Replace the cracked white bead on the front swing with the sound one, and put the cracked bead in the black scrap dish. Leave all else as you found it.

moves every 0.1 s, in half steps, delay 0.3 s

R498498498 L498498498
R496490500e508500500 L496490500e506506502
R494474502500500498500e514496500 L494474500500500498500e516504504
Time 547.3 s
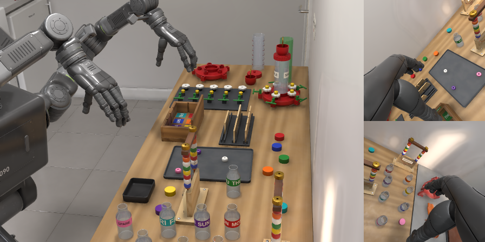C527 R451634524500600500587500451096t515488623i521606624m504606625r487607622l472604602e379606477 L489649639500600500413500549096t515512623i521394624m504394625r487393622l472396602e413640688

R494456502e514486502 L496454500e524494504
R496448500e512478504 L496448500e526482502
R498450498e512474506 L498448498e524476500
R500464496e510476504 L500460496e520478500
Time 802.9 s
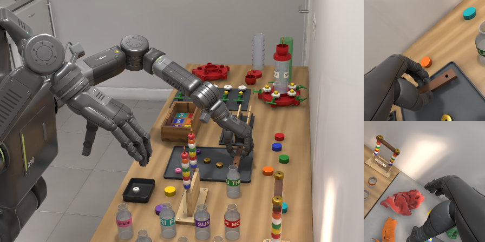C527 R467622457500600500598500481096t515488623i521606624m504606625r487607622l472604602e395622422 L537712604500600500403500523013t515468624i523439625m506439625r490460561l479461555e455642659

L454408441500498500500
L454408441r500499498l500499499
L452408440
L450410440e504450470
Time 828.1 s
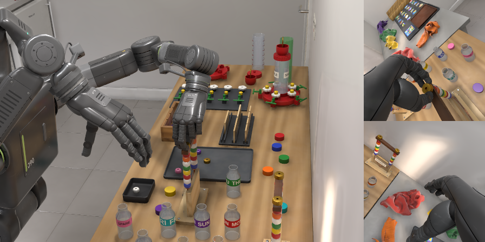C527 R467622457500600500598500481096t515488623i521606624m504606625r487607622l472604602e395622422 L497668545500600500546500589013t515468624i524440625m506439625r489457556l478458551e471635628

L497496503
hold
hold
hold
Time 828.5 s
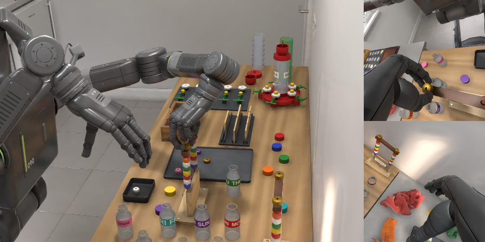C527 R467622456500600500598500480096t515488623i521606624m504606625r487607622l472604602e395622422 L497668545499600499590501544013t515468624i524440625m506439625r489457556l478458551e474637610

hold
L498496499
hold
hold
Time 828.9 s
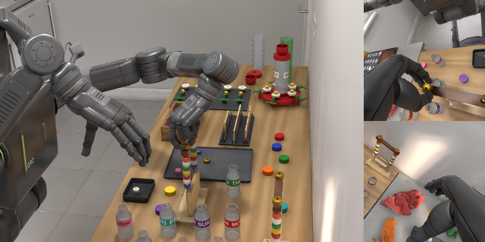C527 R466622457500600500598500481096t515488623i521606624m504606625r487607622l472604602e395622422 L497668545500600499590500544013t515468624i524440625m506439625r489457556l478458551e474637610

hold
Lt500492498i499504499m500504499
Lt500499500i500501500m500501500
Lt500501500i500499500m500499500
Lt500501500i500498500m500498500
Lt500501499m500498499
Lt500502500i500497500m500497500
L499498502t500505500i500493500m500495500r500500503l500501503
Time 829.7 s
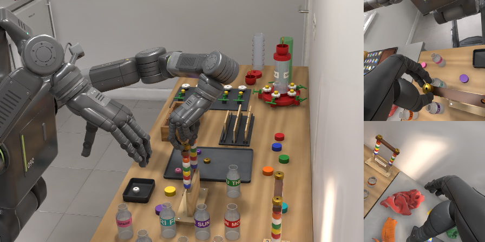C527 R466622456500600500598500481096t515488623i521606624m504606625r487607622l472604602e395622422 L497668545500600500590500544017t515470624i524439626m506438626r489457556l478458551e474637610

Lm500495500r500501504
Lt500503500i499496500r500502507l501502506
Ll501501503
L497498503500476500500r500499503l500500503
L497498503500430500500r500500502l500500502e491494573
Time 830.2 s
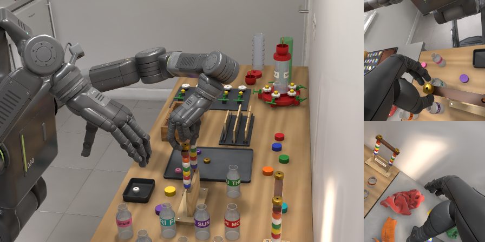C527 R466622456500600500598500480096t515488623i521606624m504606625r487607622l472604602e395622422 L497668545500600500590500544027t515474624i524432626m506432625r490458559l478459553e474636609

L498498506500396500500r500500502
L498496508500382500500r500501502e472482613
L497498503498384499500l501500501e465476600
L497498501498384499500
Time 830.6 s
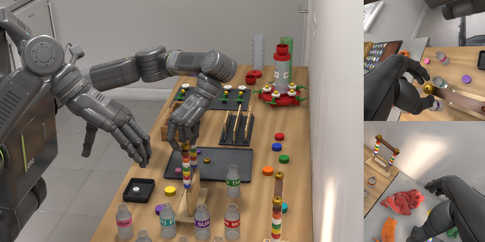C527 R467622456500600500598500481096t515488623i521606624m504606625r487607622l472604602e395622422 L497668544500600500579499561029t515475624i523431626m506431625r490459564l478460557e474636616

L496496499498390499500e457442560
L496498501498398499500l500501501
L496496501498404499500e460426519
L497498501498408499500
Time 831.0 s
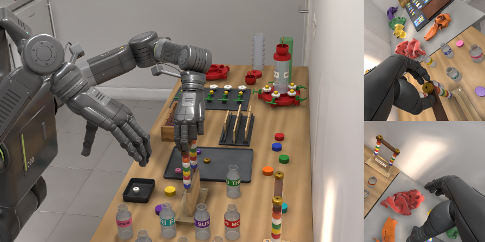C527 R466622457500600500598500481096t515488623i521606624m504606625r487607622l472604602e395622422 L497668545500600501520499598029t515475624i523431626m506431625r490460566l478460559e467631636

L498496499498408499500
L498498499500406500500e476426457
L498498499500400500500
L498496499500394500500
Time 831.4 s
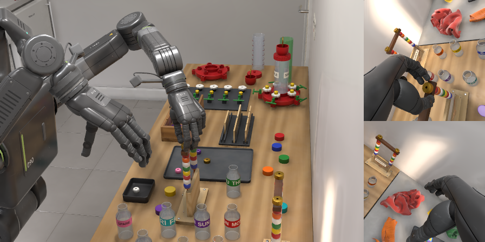C527 R466622456500600500598500480096t515488623i521606624m504606625r487607622l472604602e395622422 L497668545500600500451500587029t515475624i523431626m506431625r490460566l478461560e459617640

L498496499500388500500e487440397
L497498501500382500500
L497498501501380498500
L498498499500380500500e516510392
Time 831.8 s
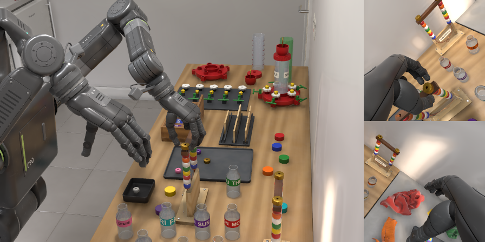C527 R467622456500600500598500481096t515488623i521606624m504606625r487607622l472604602e395622422 L497668545499600500404499529029t515475624i523431626m506431625r490460566l478461560e456604628

L498498499500380500500
L499502502501380503500
L497500501501382503500
L496500501499382502500
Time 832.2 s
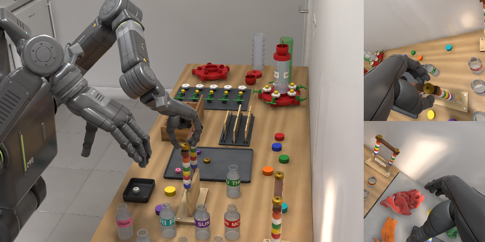C527 R466622456500600500598500481096t515488623i521606624m504606625r487607622l472604602e395622422 L497667544501600500414501449029t515475624i523431626m506431625r490460566l478461560e455598606

L497498501500382500500
L499500504500390500500e503530440
L499500504500428500500
hold
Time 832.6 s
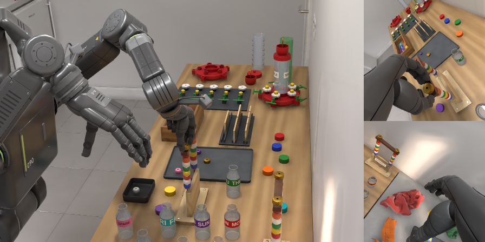C527 R467622456500600500598500481096t515488623i521606624m504606625r487607622l472604602e395622423 L497668544500600500480500402029t515475624i523431626m506431625r490460566l478461560e459605589

hold
hold
hold
L499498502
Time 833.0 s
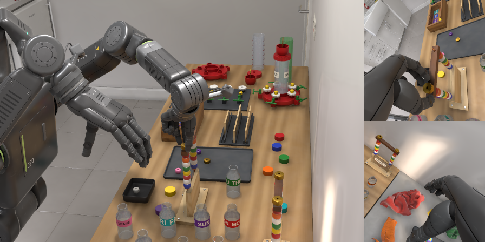C527 R467622456500600500598500481096t515488623i521606624m504606625r487607622l472604602e395622422 L497668544500600500532500405029t515475624i523431626m506431625r490460566l478461560e459609581

L499498502t500498500i500503500m500503500
L499498502t500496500i500506500m500505500
L501500503e498500493
Lt500497501i500506500m500505500e498500493
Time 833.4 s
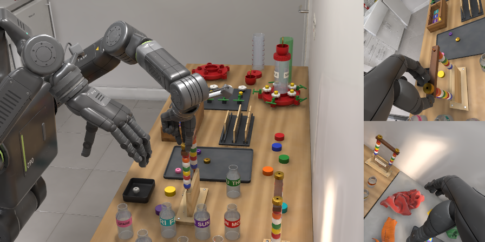C527 R467622456500600500598500481096t515488623i521606624m504606625r487607622l472604602e395622422 L497668544500600500532500405029t515475624i523431626m506431625r490460566l478461560e459609581

L499498502t500497501i500506500m500505500
Lt500496500i500504500m500505500
Li500500499m500499500
Lt501492498i499504499m500502499l501500499
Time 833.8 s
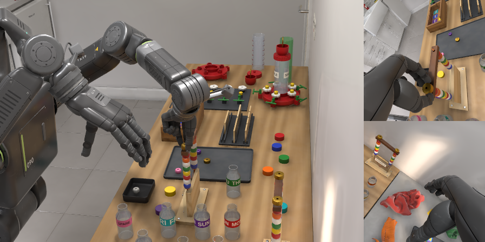C527 R466622456500600500598500481096t515488623i521606624m504606625r487607622l472604602e395622422 L497668544500600500532500405019t515471625i524438626m506437625r490460566l478461560e459609580

Lt501486496i499508497m500506497r500500497l501499497
Lt502483494i498511496m500509496
L497498503500506500500r500500497l501500497
L497498503500546500500t501483495i498510497m499509497r500500497l501500498e507498523
L497496503500588500500l500500498
L497496503498614499500r500500497l500500498
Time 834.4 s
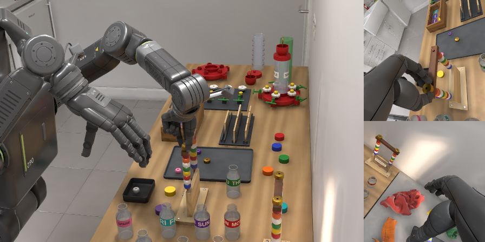C527 R467622456500600500598500480096t515488623i521606624m504606625r487607622l472604602e395622422 L497668544500600500532500405014t515468624i524440625m506439625r490460563l479460557e459609580

L497496503498618499500
L497498503500618500500r500499497l500499498
L499498504500616500500
L499498504500618500500
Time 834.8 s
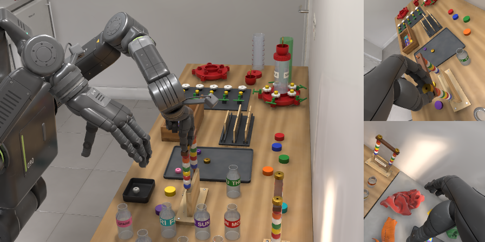C527 R466622456500600500598500481096t515488623i521606624m504606625r487607622l472604602e395622422 L497668544500600500471500404013t515469624i524441626m505440625r490460560l479460554e459605588

L497498503500618500500t500483494r500499498l500499498e502508610
L497498503500618500500
L496498505500616500500e503538613
L498498506500614500500r500498499
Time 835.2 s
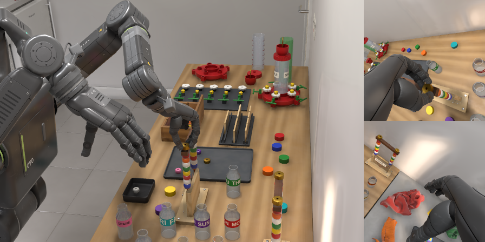C527 R467622456500600500598500481096t515488623i521606624m504606625r487607622l472604602e395622423 L497668544500600500409500457013t515469624i524441626m505440625r490459558l478459552e459602607

L499498504499612502500e504558592
L501498504499606502500
L501498504497596501500
L499498502497592501500e512552529
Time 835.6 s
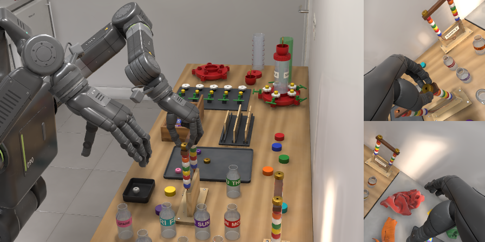C527 R466622456500600500598500481096t515488623i521606624m504606625r487607622l472604602e395622422 L497668545500600501407500537013t515468624i524441626m505440625r490457556l478459551e459609629

L499498502500594500500
L499498502500594500500
L499498502500600500500
L499498502500606500500e536552453
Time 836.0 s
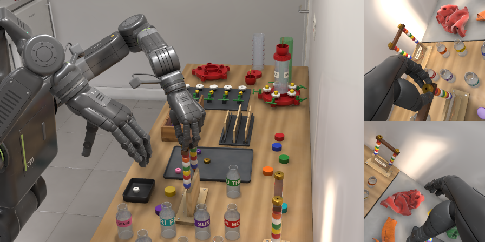C527 R467622456500600500598500480096t515488623i521606624m504606625r487607622l472604602e395622422 L497668545500600500451500587013t515469624i524441626m505440625r490457556l478459551e461621640

L499498502500612500500
L497498501500616500500e536526409
L498498499500620500500
L498498499500620500500e523504377
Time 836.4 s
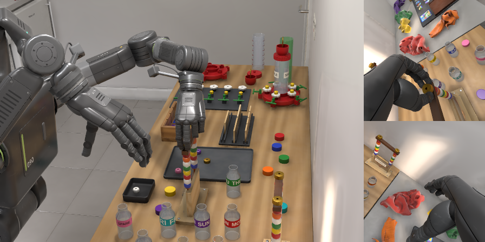C527 R467622456500600500598500480096t515488623i521606624m504606625r487607622l472604602e395622422 L497668545500600501510499600013t515469624i524441626m505440625r490457556l478459551e467632636

L498496499500592500500
L497496501501546498500
hold
hold
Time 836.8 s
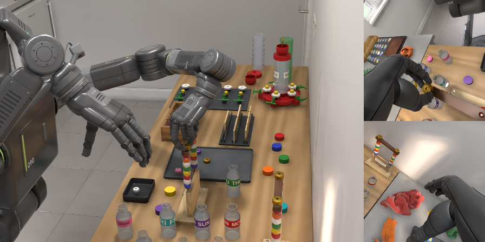C527 R467622456500600500598500481096t515488623i521606624m504606625r487607622l472604602e395622422 L497668545499600499585501553013t515469624i524441626m505440625r490457556l478459551e474637616

hold
hold
Lt500484495m500508496
Lt500492498i499504499m500504498
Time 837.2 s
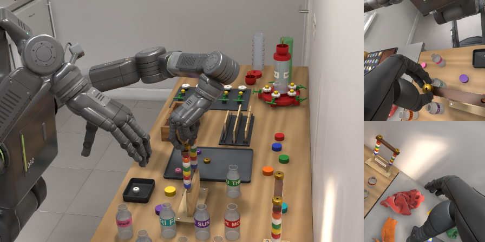C527 R466622456500600500598500481096t515488623i521606624m504606625r487607622l472604602e395622422 L497668545500600499590500543013t515469624i524441626m505440626r490457556l478459551e474636610

Lt500501500i500499500m500500501
L497496503500500500500m500499500
Lt500501500i500499500m500498500
Lt500501500i500498500m500498500
L499498502t500503500i500497500m500497500
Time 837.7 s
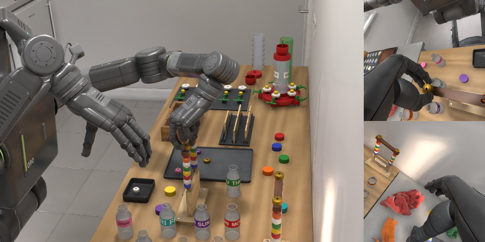C527 R467622456500600500598500481096t515488623i521606624m504606625r487607622l472604602e395622422 L497668545500600500590500543015t515470624i524440626m505439626r490457556l478459551e474636609

Lt500506500i500492500m500494500r500501502l501502502
Lt500504500r500502506l501502505
Lm501496500r500502504l500501504
Lr500503504l500501503
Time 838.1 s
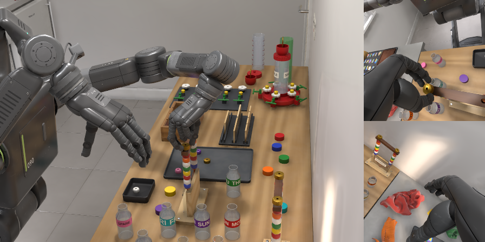C527 R466622456500600500598500480096t515488623i521606624m504606625r487607622l472604602e395622422 L497668545500600500590500543022t515473625i524437626m505436626r490457556l478459551e474636609

Lt500499500r500502504l500500502
hold
L499498504500470500500l501500502
L499500504500426500500i500501500r500500502e492500577
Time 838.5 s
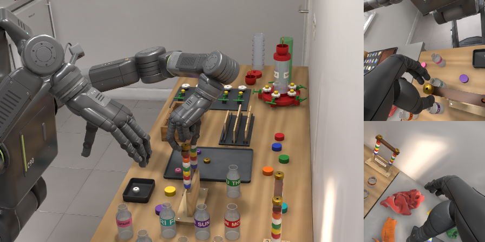C527 R467622456500600500598500481096t515488623i521606624m504606625r487607622l472604602e395622422 L497668545500600500590500543030t515476625i524431626m506431626r490460562l478461556e474636609

L498498506500394500500l500500502
L496496507498382499500r500499501l500500502e472480613
L495496503498380499500r500499501e462470605
L496498501498384499500
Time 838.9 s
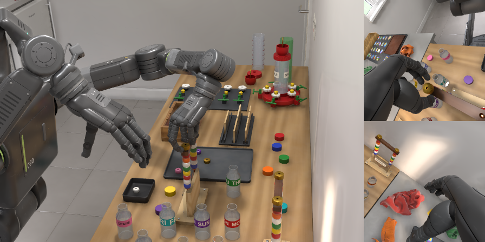C527 R467622456500600500598500481096t515488623i521606624m504606625r487607622l472604602e395622422 L497668545500600501572499570029t515475625i524431626m506431626r490461565l479461558e474636616

L496496499498390499500e455440561
L497496501498400499500
L497496501498406499500
L497498501498408499500
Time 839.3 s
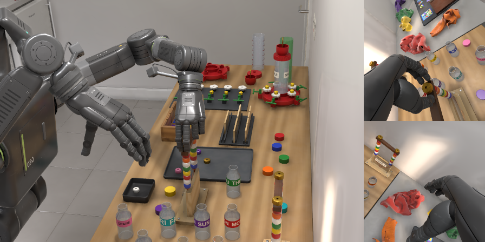C527 R466622457500600500598500481096t515488623i521606624m504606625r487607622l472604602e395622422 L497668545500600501498499600029t515475625i524432626m506431626r490460566l479461559e467631636

L496498499500408500500e473424472
L496498499500406500500
L498496499500400500500
L498498499500392500500e484434415
